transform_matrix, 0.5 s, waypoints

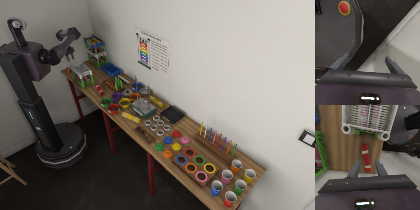R 512 -44 965, 0 -1 -100, -93 38 0, 46. L 74 294 393, 0 0 -100, 0 100 0, 110. Base. Camera -1234 -1417 2101, 73 18 -66, 24 -97 0
right matrix: -0.378 -0.926 0.000 0.512 -0.926 0.378 -0.008 -0.044 0.007 -0.003 -1.000 0.965; gripper: 0.046
left matrix: -1.000 0.000 -0.002 0.074 0.000 1.000 0.000 0.294 0.002 0.000 -1.000 0.393; gripper: 0.110
base: 0.000 0.000 0.000

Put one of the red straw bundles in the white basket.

right matrix: -0.324 -0.946 0.007 0.545 -0.946 0.324 -0.008 0.007 0.006 -0.010 -1.000 0.895
left matrix: -1.000 0.000 -0.002 0.074 0.000 1.000 -0.001 0.293 0.002 -0.001 -1.000 0.393
